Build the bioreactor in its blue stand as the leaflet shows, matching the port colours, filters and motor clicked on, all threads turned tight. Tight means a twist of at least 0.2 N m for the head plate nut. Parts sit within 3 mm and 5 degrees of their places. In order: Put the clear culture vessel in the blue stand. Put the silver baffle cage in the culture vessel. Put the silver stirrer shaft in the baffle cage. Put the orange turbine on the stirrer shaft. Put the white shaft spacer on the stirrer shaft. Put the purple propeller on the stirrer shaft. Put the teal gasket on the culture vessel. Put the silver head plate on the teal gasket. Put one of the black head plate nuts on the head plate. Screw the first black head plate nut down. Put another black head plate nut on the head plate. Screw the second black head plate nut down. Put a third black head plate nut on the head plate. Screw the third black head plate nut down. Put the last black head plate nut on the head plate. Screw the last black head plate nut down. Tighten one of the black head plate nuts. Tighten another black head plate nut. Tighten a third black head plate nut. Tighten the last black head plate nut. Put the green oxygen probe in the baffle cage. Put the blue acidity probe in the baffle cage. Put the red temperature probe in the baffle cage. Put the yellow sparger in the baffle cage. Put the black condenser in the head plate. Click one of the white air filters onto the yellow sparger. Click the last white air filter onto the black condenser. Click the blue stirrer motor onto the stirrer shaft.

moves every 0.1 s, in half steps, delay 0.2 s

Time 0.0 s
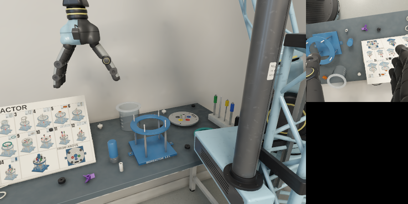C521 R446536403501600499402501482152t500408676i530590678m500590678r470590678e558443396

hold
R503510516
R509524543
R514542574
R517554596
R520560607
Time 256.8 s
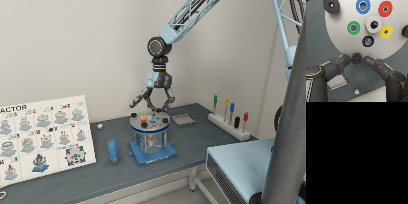C521 R505588453496600500402496520027t500473676i530622660m500524678r470624658e587448407

Rt500504500m500500501
Rt500502499m500495498
Rt500511496i500499500m500482493r500498502
Rt500518493i500496503m500470486r500494505
Rt500521491i500493506m500467483r500491508
R501500498500504500500t500522491i500494505m500467484r500491507
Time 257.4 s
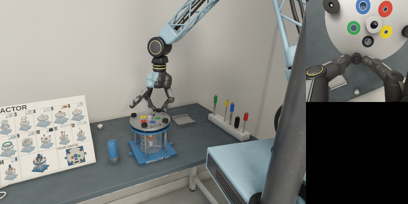C521 R504588453496600500402496520019t500477675i530620661m500519678r470623659e587448407

R501500498499534502500i500495503r500492506
R501500498499568502500i500495503r500494505
R499500497500588500500i500497502r500497502
R498500499500590500500
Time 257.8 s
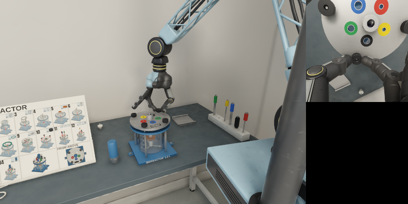C521 R505588453495600501406495534017t500478675i530609669m500519677r470610669e587448407

R498498499502590501500r500498501
R498498499502590501500
R498500499500590500500i500503498r500497501
R498500499500590500500r500496502
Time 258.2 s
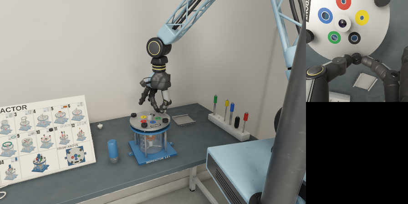C521 R505588453497600504444496583018t500478675i530605672m500519678r470607671e582446401

R497498501502592501500r500495502
R496498501502592501500r500494503e482500490
R491498501501572503500
R491498503499538502500r500494503
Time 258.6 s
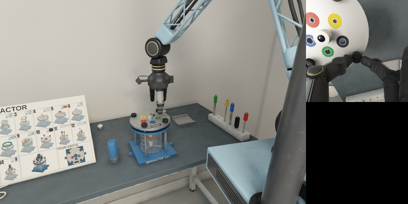C521 R506588453501600504504496600016t500478675i530606672m500518677r470602673e577445397

hold
hold
R495500503502500501500
hold
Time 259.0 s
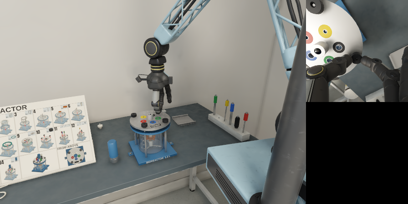C521 R505588453502600503528496596017t500478675i530606672m500518677r470596676e576445396

hold
Rt500517493i500502499m500474488r500499500
Rt500507498i500501500m500490496
Rt500499500m500500501r500501500
Rm500501500r500501500
hold
Rt500500499m500501499
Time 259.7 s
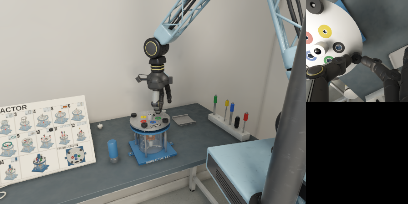C521 R505588453502600504528496596019t500477675i530606671m500519678r470595676e576445396

Rt500498500m500502500
Rt500494500i500506496m500508500r500508496
Rt500493500i500512491m500507500r500517490
Rt500492500i500510493r500517490
Ri500513490m500502500r500516489
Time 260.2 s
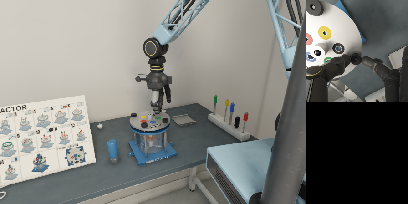C521 R505588453502600504528496596025t500474675i530606672m500522678r470597676e576445396

Rt500495501r500514489
Ri500509492r500511491
hold
Rt500498501i500504496
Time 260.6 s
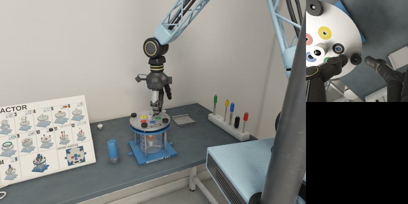C521 R505588453502600504528496596036t500467675i530619662m500527678r470617663e576445396

R501500498500498500500m500501500r500502499
R501492498500480500500t500499500m500501500
R500484500500456500500t500504499i500503497m500495498r500498502
R501486503500434500500t500509498i500499500m500488497r500493506
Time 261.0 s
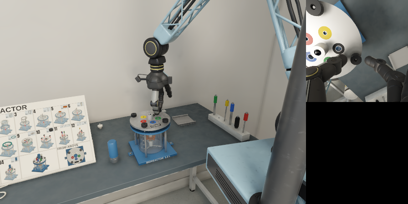C521 R505588453501600504528496596037t500466676i530620661m500527678r470624657e576445396

R500494500500422500500t500513497i500496503m500482494r500493506
R500508500500428500500t500500501i500506494m500505502r500502498
R500516500500442500500i500511490
R502516501500466500500m500515505
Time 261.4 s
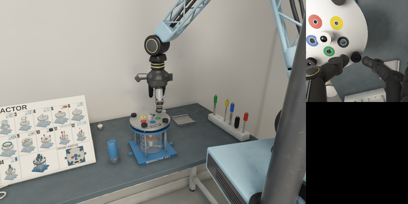C521 R504585453499600504487496599022t500473674i530615665m500518675r470620661e579445397

Rt500497501m500513504
Ri500505496m500504500
Ri500505496m500501500
Rt500501500i500503497m500497499
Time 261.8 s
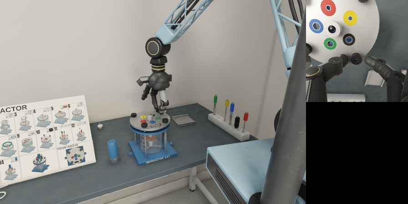C521 R505588453498600504460496591035t500470676i530621661m500528678r470624657e580446399

Rt500504500m500495500
Ri500501499
Rt500504500m500496500
Rt500504500m500495500
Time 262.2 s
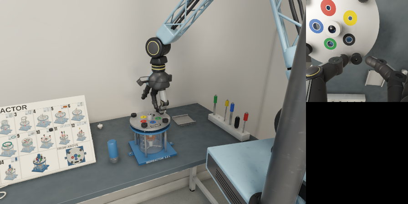C521 R505588453498600504460496592033t500471676i530622659m500527678r470624657e580446399

Rt500504500m500495500
Rt500504500m500495500
Rt500504500m500495500
Rt500501500m500499500
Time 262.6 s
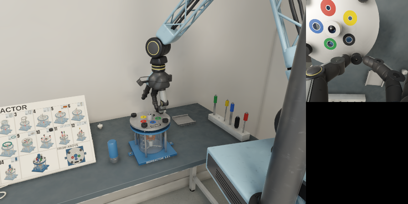C521 R505588453498600504460496592024t500475676i530622659m500522678r470624657e580446399

Rt500512496i500501499m500481492r500497503
Rt500526488i500497502m500462479r500493506
Rt500536480i500493505m500448465
R500500500500504500500t500535481i500492506m500450466r500492506
R500500500500532500500t500535481i500494504m500450466r500492506
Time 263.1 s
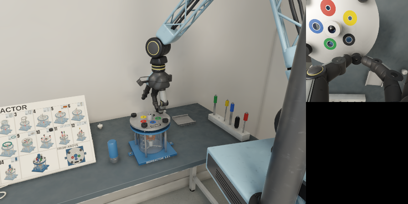C521 R505588453498600504460496592018t500477675i530621661m500518677r470622659e580446399

R500498500500566500500t500534482i500498502r500492506
R500498500502586501500r500492505
R499498502502590501500i500502499r500492505
R499498502500582500500r500492505
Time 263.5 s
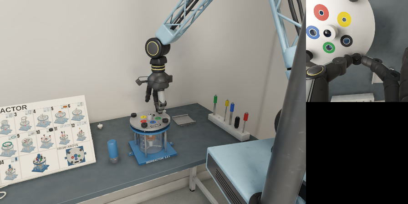C521 R505588453499600504481496598017t500478675i530607671m500518677r470613666e578446398

R497498501500554500500m500449466r500492505
Ri500499501m500451467r500492504
hold
hold
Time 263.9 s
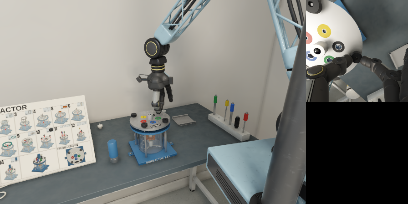C521 R506588453502600504533496594015t500478675i530608670m500517676r470604672e575445395

Rt500525489m500463480r500499501
Rt500508498m500488496r500501500
Rt500499500m500499500r500502499
Rm500500499r500501499
R492500504t500500499m500500499
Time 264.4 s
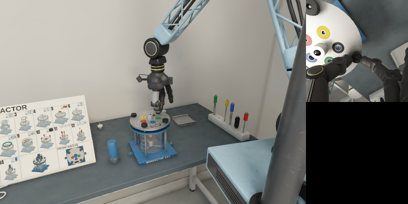C521 R506588453503600504535495594017t500477675i530608670m500518677r470598675e575445395

Rt500501499
Rt500499499m500501499
Rt500496500i500506496m500506500r500510495
Rt500494500i500509493m500508500r500515491
Rm500507501r500516490
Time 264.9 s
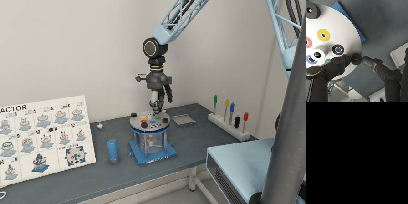C521 R505588453502600504535495594023t500474675i530608670m500520677r470599674e574445395

Rt500497501i500508493m500503501r500514490
Ri500509492r500512491
Ri500508493r500508493
Rr500505496
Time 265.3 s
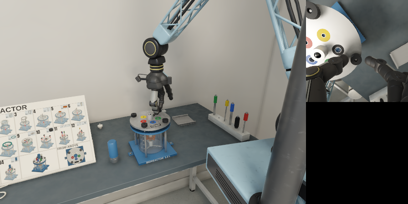C521 R505588453502600504535495594035t500470675i530616664m500528678r470616664e574445395

Ri500503498
R500498500500494500500t500498500m500501500r500505496
R500490500500472500500r500503497
R500484500500448500500
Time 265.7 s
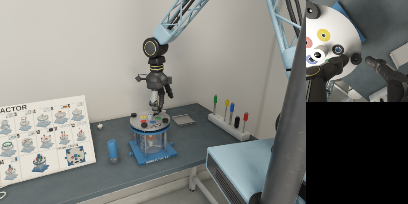C521 R505588453502600504535495594035t500470676i530624657m500528678r470622660e575445395

R503486499500428500500t500501500
R502496501500418500500t500501500e525498514
R500508500500422500500
R500516500500436500500
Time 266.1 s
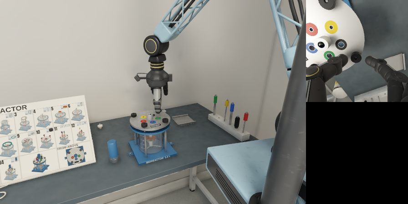C521 R505585453500600504503496600037t500468676i530625657m500529678r470625657e577445395

R500514500500462500500
hold
hold
hold
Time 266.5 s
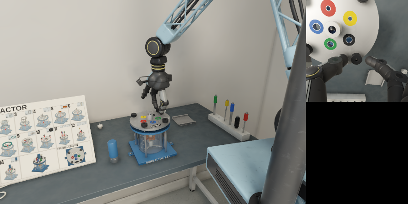C521 R504588453498600504459495591036t500469676i530625657m500529678r470625657e580445399

Rt500501500m500499500
Rt500505500m500495500
hold
Rt500505500m500495500
Rt500505500m500495500
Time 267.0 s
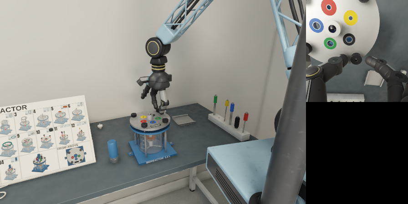C521 R505588453498600504459496591034t500470676i530625657m500528678r470625657e580445399

Rt500505500m500495500
Rt500499500m500495500
Rt500499500m500495500
Rt500512496i500498501m500483493r500497502
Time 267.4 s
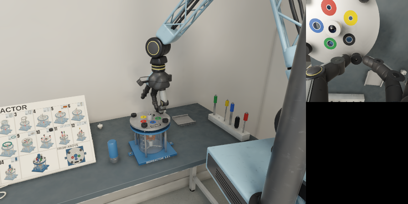C521 R505588453498600504459496591023t500475676i530625657m500521678r470625657e580445399

Rt500527489i500495504m500464481r500493506
R501500498500502500500t500539480i500492506m500450466r500493506
R500500500500530500500i500492506r500492506
R500498500500564500500i500492506m500450466r500492506
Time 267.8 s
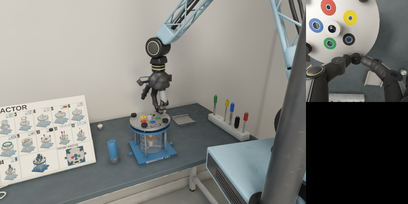C521 R505588453498600504459496591018t500476675i530621660m500518677r470621660e580445399

R500498500500586500500i500492506m500450467r500492506
R500498500500590500500i500492505r500492505
R499502502500582500500t500534482i500492505r500492505
R501512498500552500500t500526487i500492505m500457471r500492505
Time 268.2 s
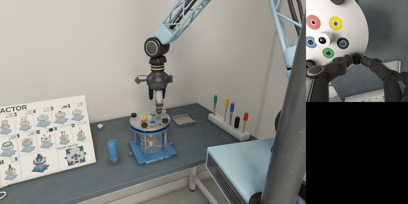C521 R505587453500600504503496600012t500480674i530612667m500515676r470612667e577445397

R501512498t500526486i500492505m500456470r500492505
Ri500492505m500455469r500492504
Ri500492504r500493503
Ri500496502m500456470r500497502
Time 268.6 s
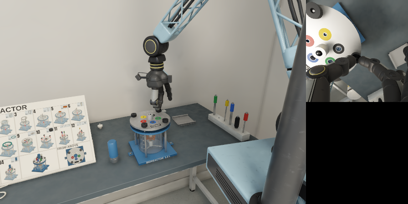C521 R504586453501600505533495594004t500486672i530602673m500513676r470602673e575445395

Rt500516493i500506497m500469482r500507496
Rt500498501i500517490m500495497r500517490
Rt500486504i500522486m500513502r500521486
Rt500483505i500520486m500516503r500516489
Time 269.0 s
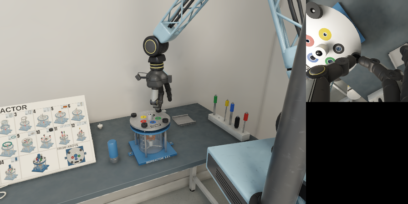C521 R504586453501600505533495594004t500486672i530601674m500513676r470601673e575445395

Rt500480505i500513489m500518503r500513490
Rt500478506m500509502
Rt500479505i500503497m500502500
Rt500493502i500503497m500498500
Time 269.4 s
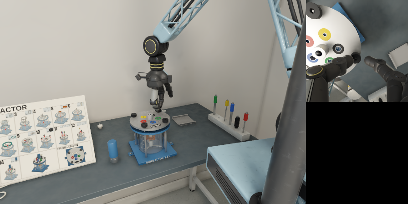C521 R505587453501600504534496594030t500475674i530622660m500528678r470621660e575445395

Rt500499501i500503497
Rt500503500i500503497
Rt500504500i500503497
Rt500504499i500503497
R502494501t500504499i500506495m500499500
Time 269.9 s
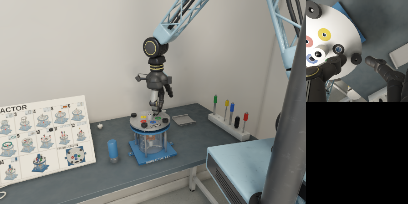C521 R504587453502600504533495594038t500466677i530618662m500527678r470624657e575445395

R504468501t500504498m500496499
R513442506500500500500t500507498i500504497m500490498r500496503
R547444530t500511497i500497503m500485495r500493506
R585464555t500501500i500502498m500500501r500501499
R608486569t500498501m500507502
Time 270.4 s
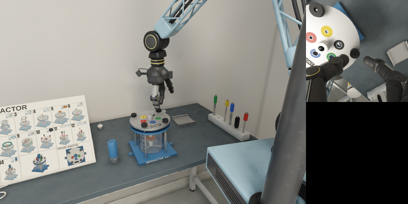C521 R506580454502600504533495594027t500472675i530623659m500522677r470622659e577444392

R610496568
R609504567m500506501
R610508570
R612508570
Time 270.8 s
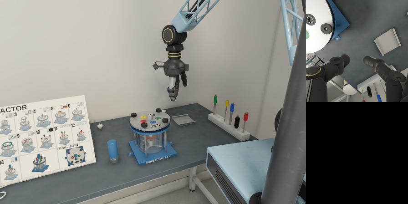C521 R527577467501600504533496594029t500472675i530622660m500525678r470624658e585442390

R610506570
R608506569
R609506567
R610506570e532510531
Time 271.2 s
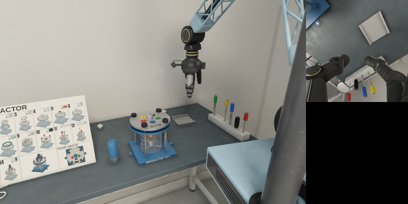C521 R549578482501600504533496594031t500472676i530622659m500526678r470624657e591442394

R610506570e534512537
R610506570
R603504563
R586504553
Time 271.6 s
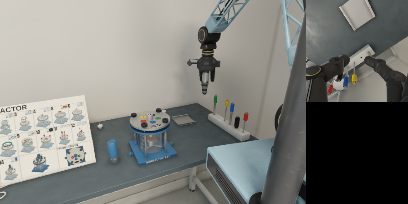C521 R572580496501600504533496594031t500472676i530622659m500526678r470624657e597444401

R565504540i500503497
R533502521
hold
Ri500504496
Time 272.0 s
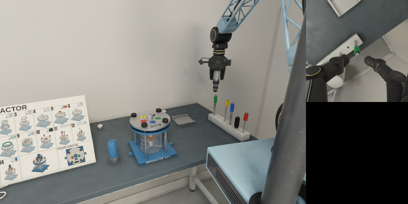C521 R588581506501600504533496594031t500472676i530622659m500526678r470624657e602447408

Ri500504496
R500506500
R501524498
R501546498
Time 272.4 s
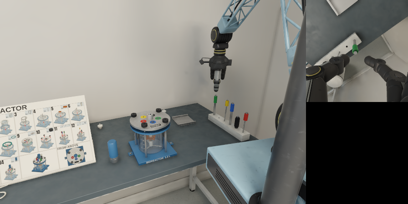C521 R588581506501600504533496594031t500472676i530622659m500526678r470624657e602447408

R503558499
R503558499
R500546500
R500534500
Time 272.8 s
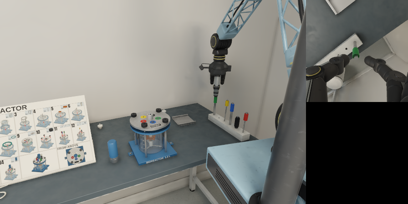C521 R589590506501600504533496594031t500472676i530622659m500526678r470624657e602449412

R500518500
hold
hold
Ri500503497
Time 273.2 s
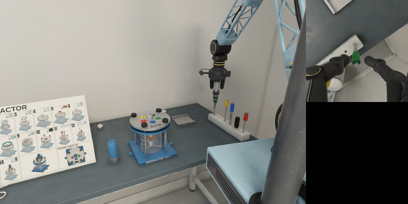C521 R589596506501600504533496594031t500472676i530622660m500526678r470624657e602451416

Rt500503500m500496500
Rt500505500m500495500
Rm500495500
Rt500505500m500495500
Rt500504500m500495500
Rt500504500m500495500
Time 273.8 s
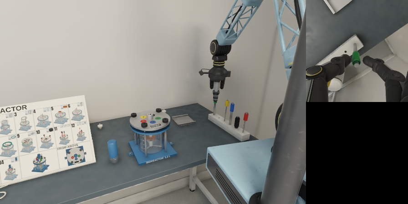C521 R589596506501600504533496594024t500475676i530621660m500522678r470624657e602451416

Rt500504500m500495500
Rt500504500m500495500
Rt500505498i500503497m500492497r500499501
Rt500513494i500499500m500479490r500494505
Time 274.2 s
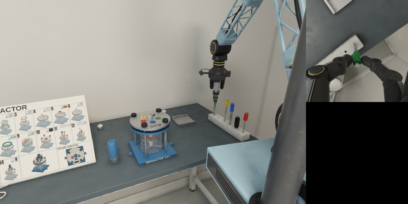C521 R589596506501600504533496594016t500479676i530621660m500518678r470624657e602451416

Rt500521490i500496503m500467482r500493506
Rt500522490i500494505m500466482r500492506
Rt500522490i500495504m500466482r500492506
Ri500496503r500492506
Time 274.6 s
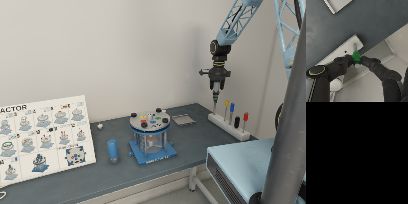C521 R589596506501600504533496594012t500481675i530617664m500516678r470620661e602451416

Ri500496502r500492505
Ri500497502r500492505
R500498500i500498501r500492505
R500480500i500495503r500492505
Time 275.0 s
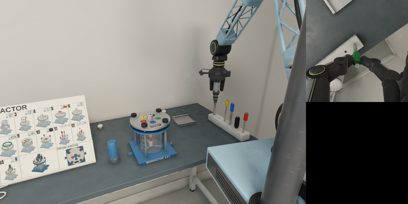C521 R589596506501600504533496594011t500481675i530610669m500515677r470611667e602451416

R500452500i500495503r500492505
R489426490i500495503r500492504
R469412473500498500500
R442418454500496500500
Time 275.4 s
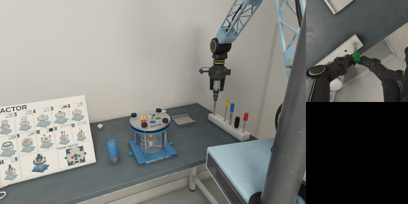C521 R588592506501600504533496594011t500481675i530605672m500515677r470602673e602450414

R422432437500496500500i500498501r500497501
R410446428498494499500
R405452423498494499500
R403454422500494500500i500498501
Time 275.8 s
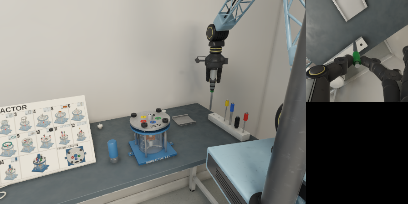C521 R578576498501600505532495595011t500481675i530603673m500516677r470596676e599443399

R403456422500494500500
R403456424
R405458425497496501500
R405456423497494501500
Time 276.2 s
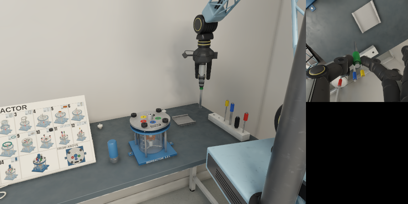C521 R559566482502600506527494596011t500481675i530601674m500515677r470594676e595439385

R405456423499492502500
R403456424499494502500
R403456422499494502500
R405456425498494499500
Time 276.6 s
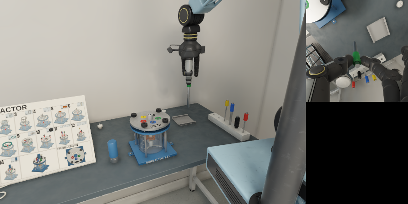C521 R540557466501600506524494597011t500481675i530600674m500515677r470594676e594437374

R405458423498494499500
R403462422497494501500
R403468422499494502500
R422490437
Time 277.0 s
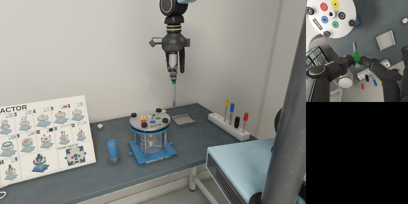C521 R520548450502600506520494598011t500481675i530600674m500515677r470594676e593436368

R448522460
R476532484497498501500
R493520496
hold
